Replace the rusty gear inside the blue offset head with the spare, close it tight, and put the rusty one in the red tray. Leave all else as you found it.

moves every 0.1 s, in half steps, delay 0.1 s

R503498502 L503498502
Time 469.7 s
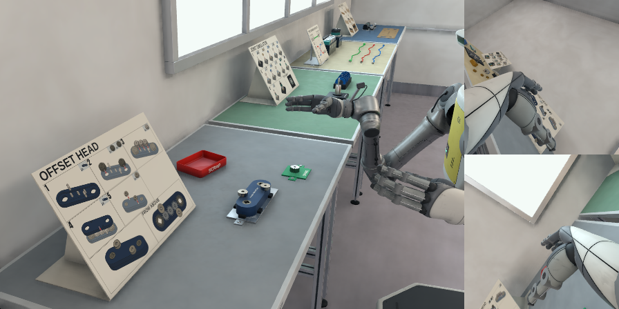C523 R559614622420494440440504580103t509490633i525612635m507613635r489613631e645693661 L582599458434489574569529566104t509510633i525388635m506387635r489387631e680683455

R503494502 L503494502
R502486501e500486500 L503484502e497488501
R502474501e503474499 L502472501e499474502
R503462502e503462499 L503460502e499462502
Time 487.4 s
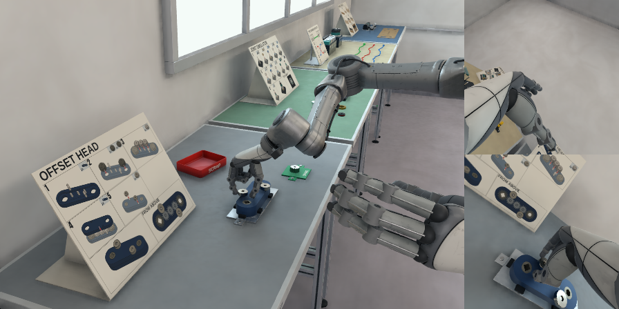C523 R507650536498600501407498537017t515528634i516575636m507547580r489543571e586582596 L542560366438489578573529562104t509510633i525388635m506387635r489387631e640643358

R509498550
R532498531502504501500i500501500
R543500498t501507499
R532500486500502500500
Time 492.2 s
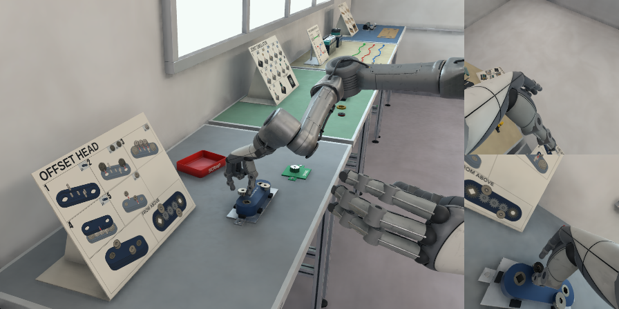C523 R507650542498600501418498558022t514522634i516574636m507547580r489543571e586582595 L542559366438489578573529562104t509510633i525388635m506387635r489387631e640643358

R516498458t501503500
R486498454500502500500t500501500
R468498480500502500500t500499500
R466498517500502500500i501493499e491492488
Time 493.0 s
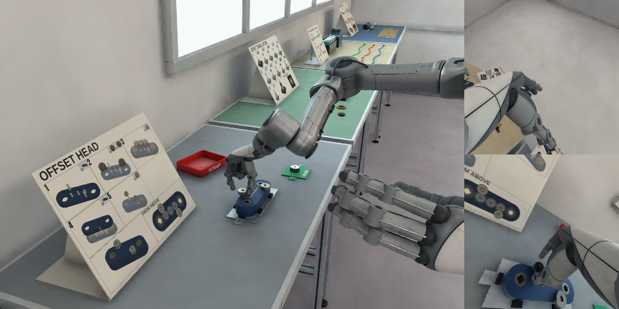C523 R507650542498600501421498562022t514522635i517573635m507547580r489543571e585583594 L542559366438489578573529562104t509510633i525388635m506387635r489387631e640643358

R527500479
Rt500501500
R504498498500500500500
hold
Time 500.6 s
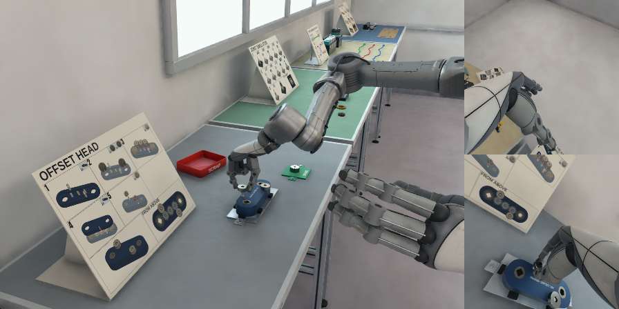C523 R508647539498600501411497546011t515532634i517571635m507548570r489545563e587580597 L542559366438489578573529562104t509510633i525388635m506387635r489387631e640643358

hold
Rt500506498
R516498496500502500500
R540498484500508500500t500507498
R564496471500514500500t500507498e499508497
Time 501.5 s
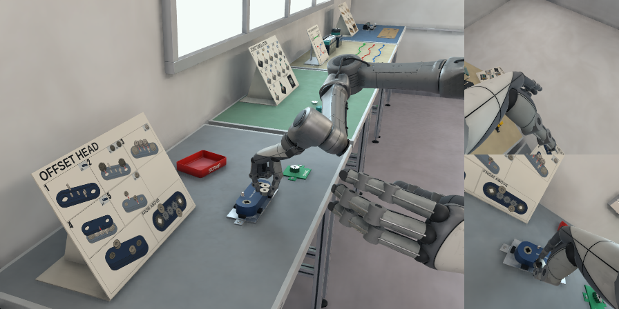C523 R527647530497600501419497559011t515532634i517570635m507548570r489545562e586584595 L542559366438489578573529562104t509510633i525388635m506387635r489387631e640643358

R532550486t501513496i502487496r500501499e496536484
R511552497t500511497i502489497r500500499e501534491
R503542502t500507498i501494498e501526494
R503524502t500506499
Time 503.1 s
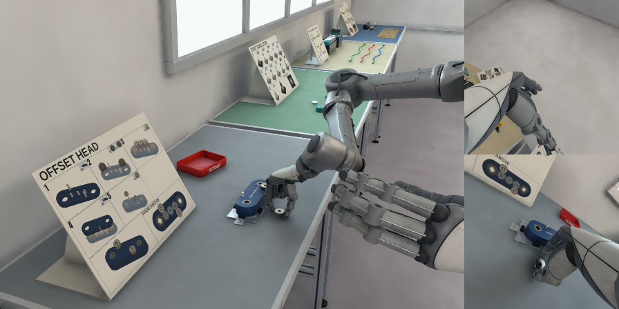C523 R533659528498600502423497564015t515529634i517572635m508549569r489546561e585592592 L542559366438489578573529562104t509510633i525388635m506387635r489387631e640643358

R497440512500526500500m499499506r500498506e485454491
R487432532500538500500m499500506r500497507e480416490
R478444555500544500500i500501500m499500506r500499506e488418497
R470472576500544500500m500500502r500499504e501452510
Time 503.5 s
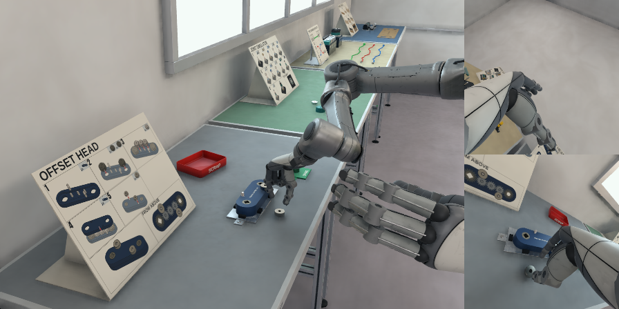C523 R532648531498600502436497577019t514526634i517575635m507548574r489544566e583582591 L542559366438489578573529562104t509510633i525388635m506387635r489387631e640643358

R470496580501538498500m500500502r500500503
R473506568501528498500m500500502
R483514548500520500500m500499503
R495524520m500500502
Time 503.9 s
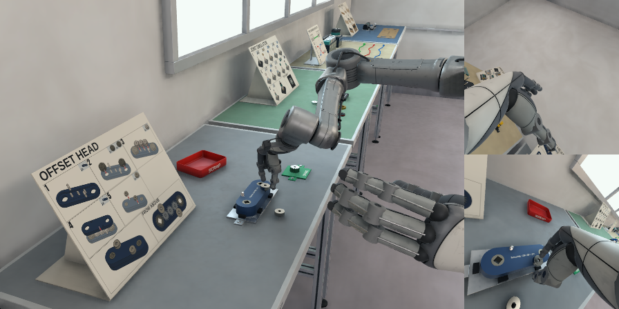C523 R525646546500600502460498592020t514526634i517576635m507548577r489543571e584577594 L542559366438489578573529562104t509510633i525388635m506387635r489387631e640643358

R500522504m500500502
R502512501502500501500
hold
hold
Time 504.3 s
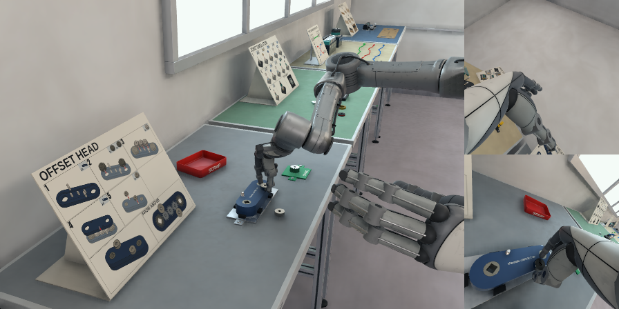C523 R524650549500600502464498593019t514526634i517576635m507547580r489544571e585580594 L542559366438489578573529562104t509510633i525388635m506387635r489387631e640643358

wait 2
Rt501504500i500498500
Rt501505500i500496500
Rt501505500
Rt501504500i500496500
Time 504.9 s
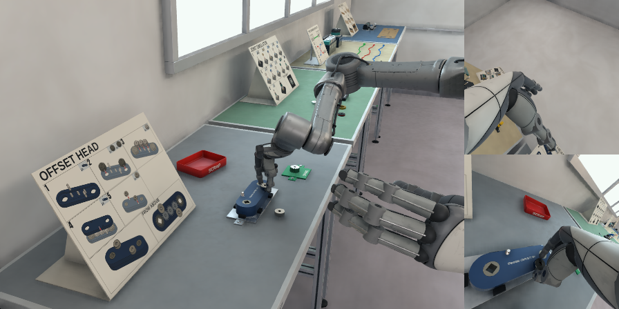C523 R524651549499600502464497593016t515528634i517574635m507547580r489544571e585580594 L542559366438489578573529562104t509510633i525388635m506387635r489387631e640643358

Rt500499500i499496500
Rt500499500
Rt500504499i500498499
Rt501509498i501494498m500500498r500500498
Rt501509498m500500496r500500497
Rt501508498r500500497
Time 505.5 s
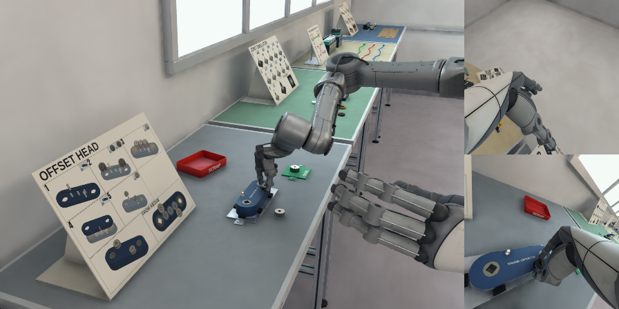C523 R524651549499600502464497593012t515530634i517571635m507547580r489544571e585580594 L542559366438489578573529562104t509510633i525388635m506387635r489387631e640643358

R503498502500482500500t501508498i501493498m500500497r500500497
R502498504499448502500t501507498m500500497r500500497e523482535
R504498505499418502500t500508498m500500497r500500497
R504498505499400502500t501511497i501492498m500500497r500501497e553472570
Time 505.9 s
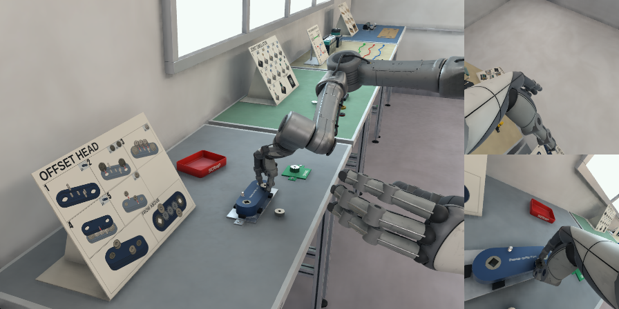C523 R524651549499600502448497585011t515531634i517569634m507547575r489544567e587578597 L542559366438489578573529562104t509510633i525388635m506387635r489387631e640643358

R504498505500398500500t501513497i501491498m500500497r500501497 Le498500499
R504498505500406500500t501515496i501490497m500500497r500501497
R504498505497432501500t501516496i501488497m500500497r500501497
R503498507496468502500t502518495i502487496m500500497
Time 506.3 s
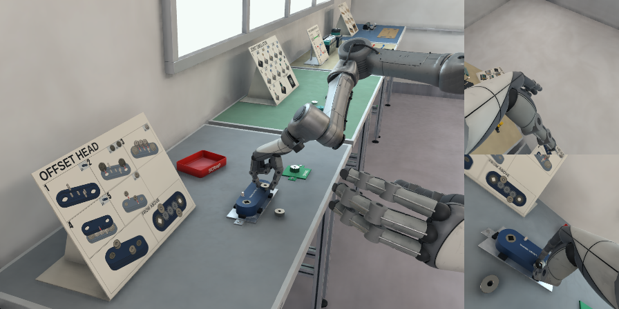C523 R524651548498600502404498529011t515531634i517569634m507547572r489545563e598572611 L542559366438489578573529562104t509510633i525388635m506387635r489387631e640643358

Rt501517495m500501497r500501498
Rt501516495r500501499
Rt501516495
R502498501500500500500t501516495
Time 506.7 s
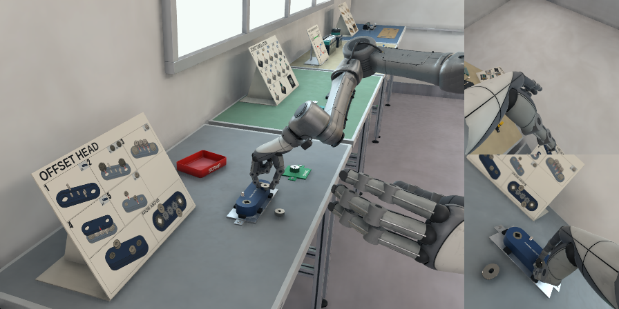C523 R525651548497600500401497515011t515532634i517569635m507548568r489546560e602572614 L542559366438489578573529562104t509510633i525388635m506387635r489387631e640643358

Rt501516495
Rt501516496
R502498504t501516496
R502498501t501516496
Rt501516495
Rt501516495
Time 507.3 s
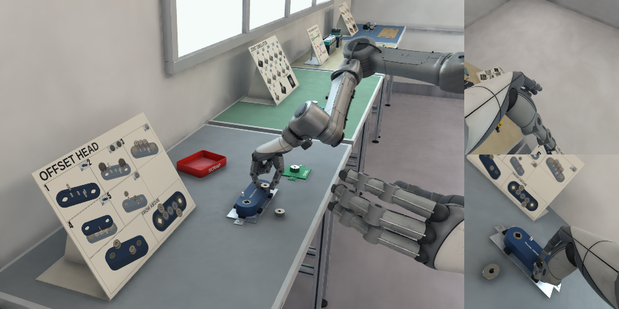C523 R525651548497600500401497515010t515532634i517569635m507548568r489546560e601572613 L542559366438489578573529562104t509510633i525388635m506387635r489387631e640643358

Rt501516495
Rt501511497i501490497
R502498504500502500500t500503499i500497499
R501498505t500499500i500501500
R500498504
Ri500501500
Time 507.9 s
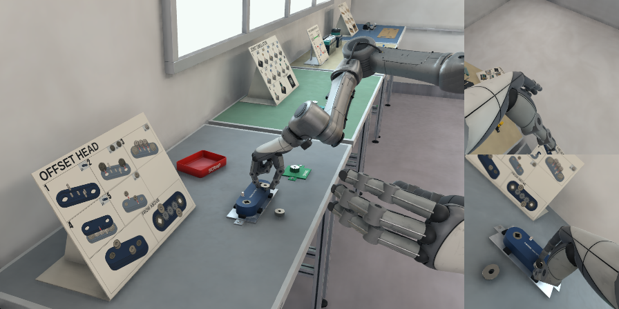C523 R524651548497600500401497516012t515530634i516570635m507548568r489546560e601572613 L542559366438489578573529562104t509510633i525388635m506387635r489387631e640643358

R502498504t500500499i500501500
R506498506i500502500
R516498512
R526498511
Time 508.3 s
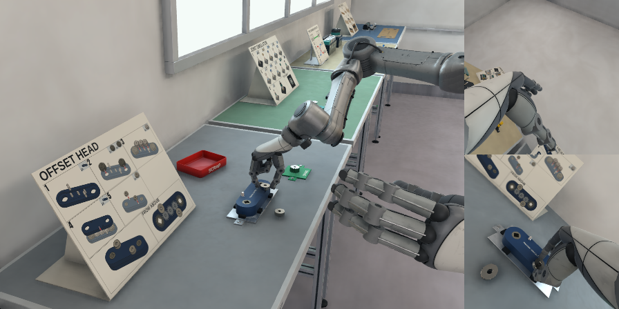C523 R525650549497600500401497516014t515529633i517571635m507548568r489546560e602572614 L542559366438489578573529562104t509510633i525388635m506387635r489387631e640643358

R521500485500502500500t500500501
R502500462500504500500i501495500
R475500471i502492499
R461498502500502500500i502490499e480498483
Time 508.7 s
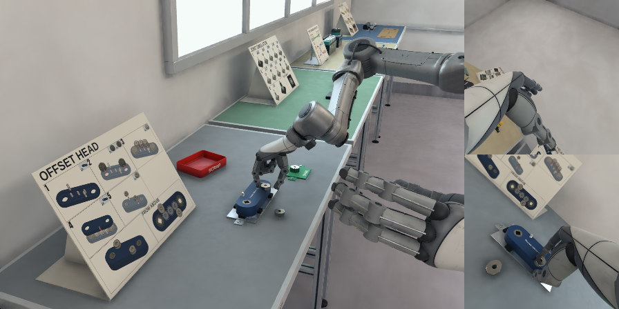C523 R527650547497600501402497518018t515529634i515579636m507548568r489546560e601573613 L542559366438489578573529562104t509510633i525388635m506387635r489387631e640643358

R475496534500504500500t500499500i500497499m500499502r500499502e501490503
R501496548499504502500t500500499i499501500m500499505r500498504e520492521
R529498534499504502500t501506499e525498524
R542500500t502507499m500500502e513504513
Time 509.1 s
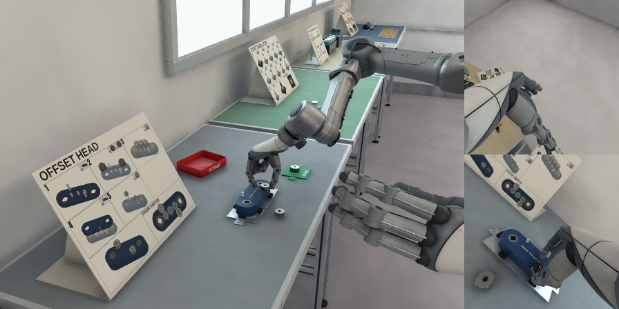C523 R523650552497600501402497520019t514524634i517571635m507547571r489545563e603572614 L542559366438489578573529562104t509510633i525388635m506387635r489387631e640643358

R530500467500504500500m500500502r500500503e483508490
R503498453t500500501i500501500m500499503r500500504
R475498468500502500500t500499500i501496500
R461498502500502500500i502493499m500500502
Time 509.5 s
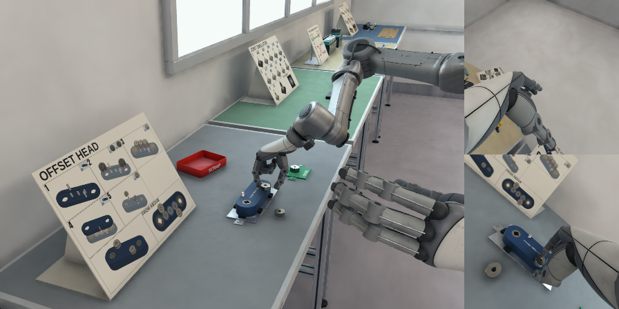C523 R526650546497600500403497523017t515528634i515577635m507547574r489544567e599573611 L542559366438489578573529562104t509510633i525388635m506387635r489387631e640643358

R477498538500504500500i501497500m500500502r500499502
R505498550i500499500m500500502
R530498532i499501500m499500502e521492522
R542500497500502500500t501507499m499500502
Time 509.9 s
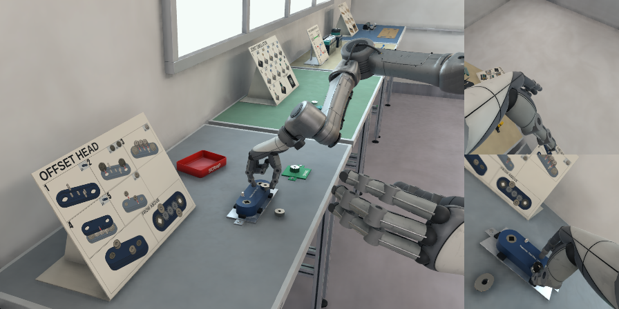C523 R523650552497600501403497525019t514524634i517573635m507546577r489543569e602572614 L542559366438489578573529562104t509510633i525388635m506387635r489387631e640643358

R526498464500504500500t501502500m500500502r500500501
R500498453500504500500m500501502
R473498472500502500500r500500501
R461498507500504500500t500499500i502493499
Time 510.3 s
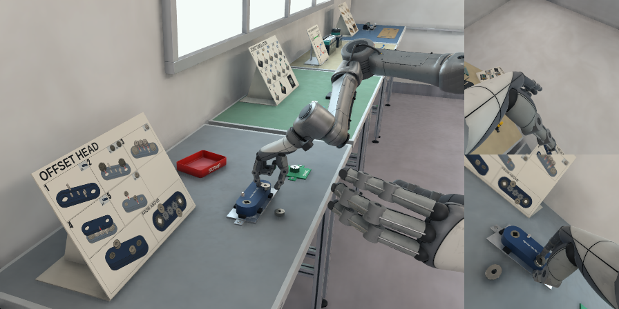C523 R527650547497600500404497527019t515528634i515580636m507546578r489543570e599574612 L542559366438489578573529562104t509510633i525388635m506387635r489387631e640643358

R479498539i501497500m500500501e503490507
R508498549500502500500i500499500r500500501
R532498531502504501500t501506499
R543500495t501507499
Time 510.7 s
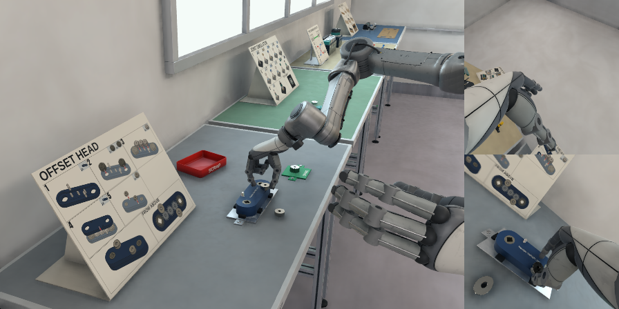C523 R523650551498600501404498529022t514522634i517574635m507547580r489543571e600572612 L542559366438489578573529562104t509510633i525388635m506387635r489387631e640643358

R525498463500504500500
R496498453t500500501
R472498473500502500500
R463498508500502500500i501494499e485496486
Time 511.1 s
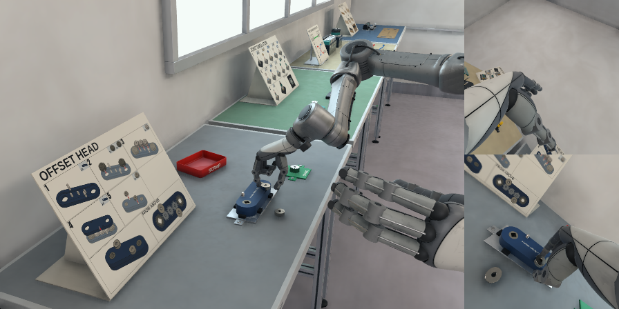C523 R526650547497600501405497532018t515528634i515579636m507547580r489543571e598574610 L542559366438489578573529562104t509510633i525388635m506387635r489387631e640643358

R481498540i500498500e506490509
R509498550499504502500e527496526
R533498530t501506499e521498522
R542500493500504500500t501508498i500501500
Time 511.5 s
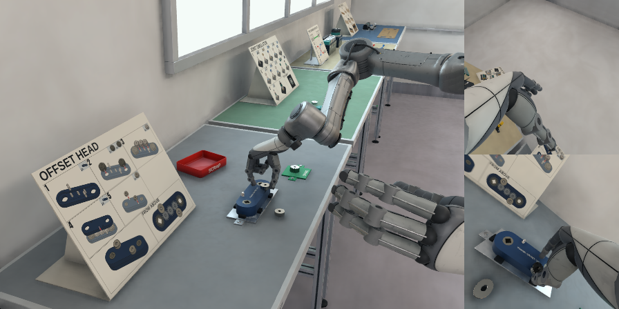C523 R523650551497600501406497534022t514521635i516574635m507547580r489543571e599573611 L542559366438489578573529562104t509510633i525388635m506387635r489387631e640643358

R524498461t501503499i500501500
R496498453500502500500t500500499i500501500
R471498475500502500500t500499500i501495499
R463498510500504500500i501493499
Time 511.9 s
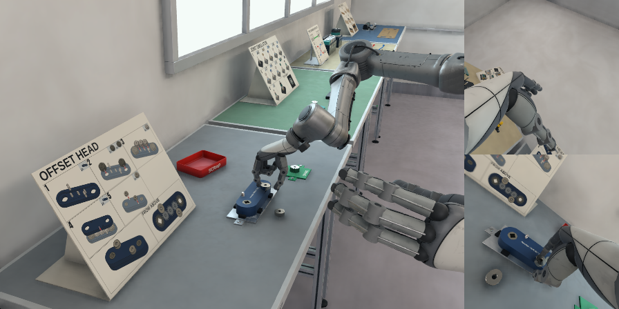C523 R526650547497600501407497537018t515528634i515580636m507547580r489543571e597574610 L542559366438489578573529562104t509510633i525388635m506387635r489387631e640643358

R482498541i500497500
R510498548500502500500i500499500e527492526
R533498527500504500500t501506500e523494521
R543500495t501507500e506502506
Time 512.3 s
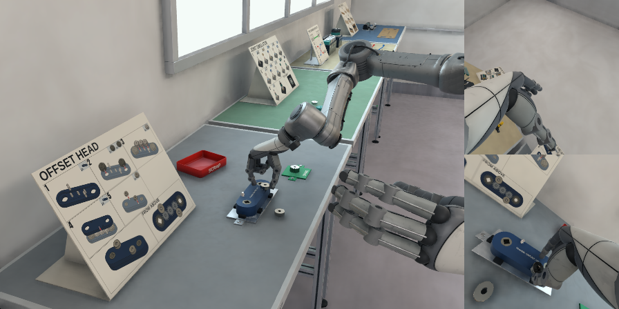C523 R523650551498600501408498539022t514522634i516574635m507547580r489543571e599574611 L542559366438489578573529562104t509510633i525388635m506387635r489387631e640643358

R531500488e499502502
Rt500500499e498500499
R504498498500500500500t500499500
hold
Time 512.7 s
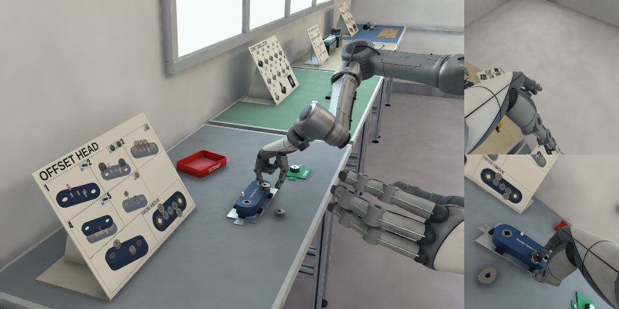C523 R528650551498600501408497540017t515528634i516577636m507547580r489543571e600573612 L542559366438489578573529562104t509510633i525388635m506387635r489387631e640643358

R502500497
R495498474500502500500i500496500
R485498458
R468498476500502500500i501493499
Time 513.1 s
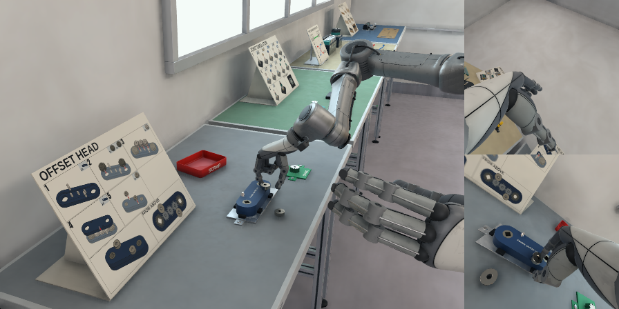C523 R527650548497600501409497541019t515527634i515579636m507547580r489543571e596575608 L542559366438489578573529562104t509510633i525388635m506387635r489387631e640643358

R462498512i502491499e488494488
R484496542499502502500i501498500
R515498549499502502500i500501500
R536500526500504500500i499502500
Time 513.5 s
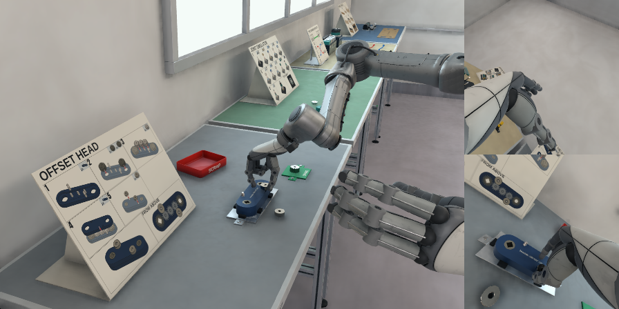C523 R522650550498600501410497543022t514521635i517572635m507547580r489543571e598574610 L542560365438489578573529562104t509510633i525388635m506387635r489387631e640643358

R540500489500504500500t501507499
R518498459t501502499
R490498454500502500500i500501500e465504465
R470498480500502500500t500499500e473498472
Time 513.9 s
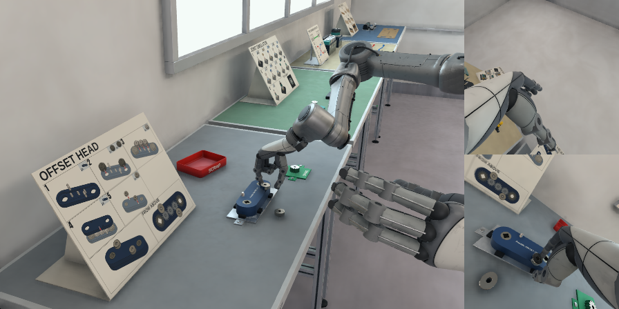C523 R527650549497600501411497545018t515528634i515578636m507547580r489543571e597575609 L542559366438489578573529562104t509510633i525388635m506387635r489387631e640643358

R465498516500502500500i501494499e489496491
R487498544500502500500i500498500e514496516 Le498502496
R515498549499504502500e527496528
R535498524499504502500t501506500
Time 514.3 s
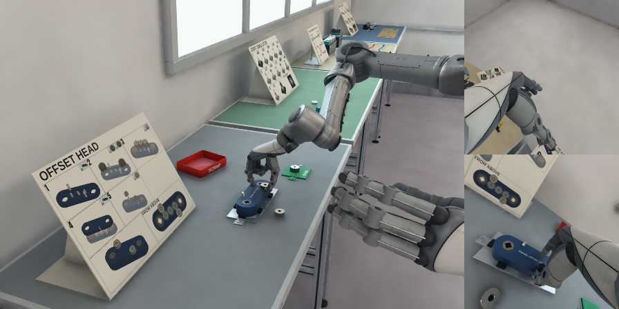C523 R522650549498600502411498546022t514522634i516574635m507547580r489543571e595574607 L542560366438489578573529562104t509510633i525388635m506387635r489387631e640643357

R541500487500502500500t501508500
R518498459500502500500t501503500
R489498453500502500500t500500499
R468498480500502500500t500499500
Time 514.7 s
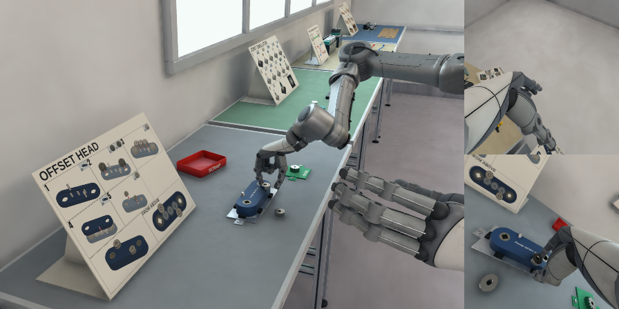C523 R527650549497600501413497549017t515528634i515578636m507547580r489543571e597575609 L542559366438489578573529562104t509510633i525388635m506387635r489387631e640643358

R464498518500504500500i501494499
R489498545e512490514
R519498546500502500500i500499500
R538498523t501506499
